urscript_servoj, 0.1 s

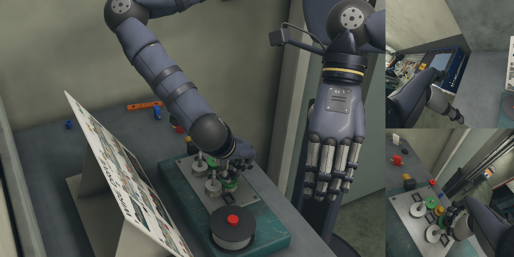R joints 53 59 -94 108 97 -73 -112, 281 -246 974, 0 0 -100, -91 42 0, 20, tips 5 29 123, 25 65 125, 3 63 125, -9 42 57, -22 40 52. L joints 94 7 -94 101 -124 89 -84, 503 -78 1239, 0 0 -100, -100 0 0, 96, tips 15 12 123, 21 -106 124, 4 -106 125, -13 -107 122, -28 -104 102. Torso joints 932. Camera 1074 -126 1739, -76 -20 -62, -26 97 0
servoj([0.9297, 1.0245, -1.6469, 1.8779, 1.6915, -1.2758, -1.9632]) # right
rq_move(202) # right
set_thumb([0.005, 0.029, 0.123]) # right
set_index([0.025, 0.065, 0.125]) # right
set_middle([0.003, 0.063, 0.125]) # right
set_ring([-0.009, 0.042, 0.057]) # right
set_little([-0.022, 0.040, 0.052]) # right
servoj([1.6427, 0.1278, -1.6369, 1.7705, -2.1563, 1.5557, -1.4748]) # left
rq_move(0) # left
set_thumb([0.015, 0.012, 0.123]) # left
set_index([0.021, -0.106, 0.124]) # left
set_middle([0.004, -0.106, 0.125]) # left
set_ring([-0.013, -0.107, 0.122]) # left
set_little([-0.028, -0.104, 0.102]) # left
set_torso([0.932])

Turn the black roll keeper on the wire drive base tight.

servoj([0.9352, 1.0171, -1.6499, 1.8774, 1.6854, -1.2948, -1.9822]) # right
rq_move(172) # right
set_thumb([0.008, 0.021, 0.123]) # right
set_index([0.025, 0.072, 0.125]) # right
set_middle([0.002, 0.071, 0.125]) # right
set_ring([-0.009, 0.041, 0.059]) # right
set_little([-0.022, 0.041, 0.053]) # right
